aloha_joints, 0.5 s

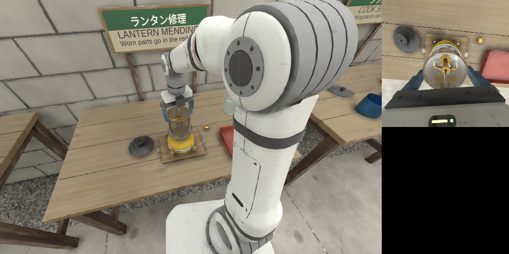R joints -19 9 110 0 61 1, 477 143 236, 0 0 -100, 31 -95 0, 104. Torso joints 406. Camera 2 141 676, 67 -7 -74, -11 -99 0
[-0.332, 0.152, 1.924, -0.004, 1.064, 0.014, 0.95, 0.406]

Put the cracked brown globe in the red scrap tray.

[-0.332, 0.116, 1.849, -0.004, 1.175, 0.013, 0.86, 0.406]
